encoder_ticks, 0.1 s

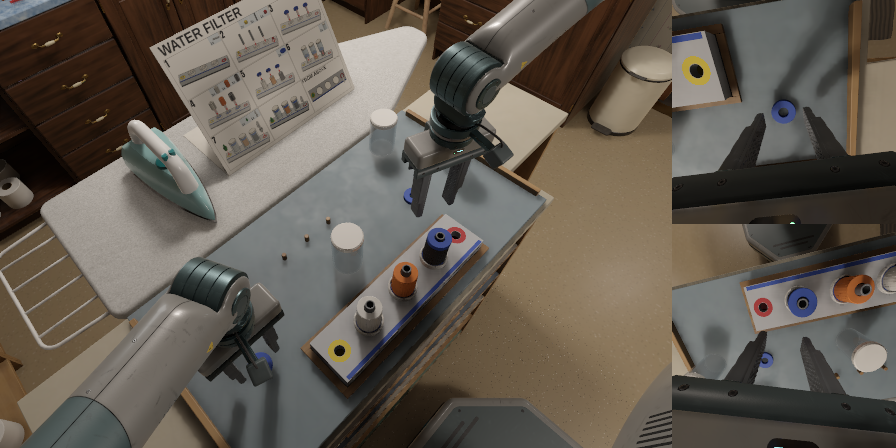R joints 109 33 -112 120 -81 73 -77, 509 -131 137, 0 0 -100, 36 93 0, 53. L joints 101 48 -116 114 -91 71 -115, 546 261 56, 0 0 -100, 0 100 0, 58. Torso joints 745. Base. Camera 304 285 738, 41 -37 -83, -70 -71 -3
3289,2426,779,3409,1126,2877,1173,53,3199,2590,732,3351,1016,2855,744,58,745,0,0,2048

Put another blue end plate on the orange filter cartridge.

3255,2461,756,3330,1098,2872,982,58,3199,2591,732,3351,1015,2855,744,58,745,0,0,2048
